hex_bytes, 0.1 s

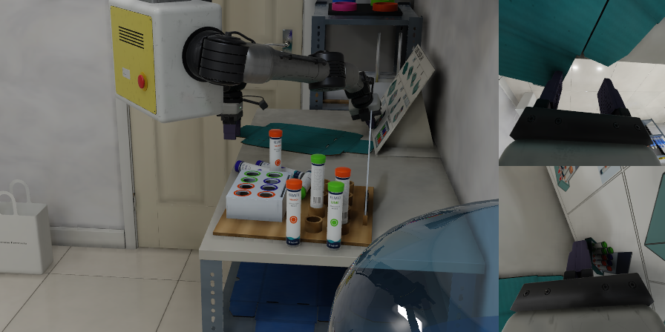R 399 634 2190, 39 82 42, 91 -28 -29, 0. L -58 650 2124, 0 99 -10, -18 -10 -98, 60. Base. Camera 1528, 0 34 94, 100 0 0

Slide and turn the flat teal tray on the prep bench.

800800800800800800FFA8008008008008008005CF800800800
